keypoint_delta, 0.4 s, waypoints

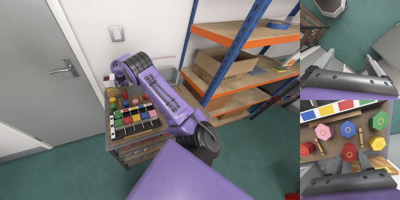R -200 522 576, 0 100 0, -96 0 -28, 49. L -548 279 -149, 0 100 0, -64 0 -77, 94. Base. Head -50 47. Camera 1379, 0 73 69, 100 0 0

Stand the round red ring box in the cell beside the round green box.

R530471373498501467504501530 L500500499500500501500500501 B500500500
